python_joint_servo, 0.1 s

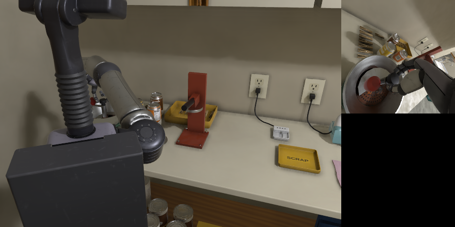R joints 121 -11 24 42 -50 -92 110, 611 -73 186, 0 0 -100, 12 -99 0, 33, tips 13 16 105, 20 62 105, 5 62 106, -8 34 55. Torso joints 746. Base. Camera -572 -48 671, 86 -25 -44, -28 -96 -2
arm.servo_j([2.115, -0.200, 0.411, 0.735, -0.871, -1.609, 1.927])
arm.gripper.move(0.033)
arm.move_thumb(0.013, 0.016, 0.105)
arm.move_index(0.020, 0.062, 0.105)
arm.move_middle(0.005, 0.062, 0.106)
arm.move_ring(-0.008, 0.034, 0.055)
torso.move(0.746)
base.move(0.000, 0.000, 0.000)

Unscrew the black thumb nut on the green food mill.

arm.servo_j([2.123, -0.195, 0.412, 0.751, -0.872, -1.600, 1.924])
arm.gripper.move(0.012)
arm.move_thumb(0.013, 0.021, 0.105)
arm.move_index(0.020, 0.056, 0.105)
arm.move_middle(0.005, 0.057, 0.106)
arm.move_ring(-0.008, 0.034, 0.056)
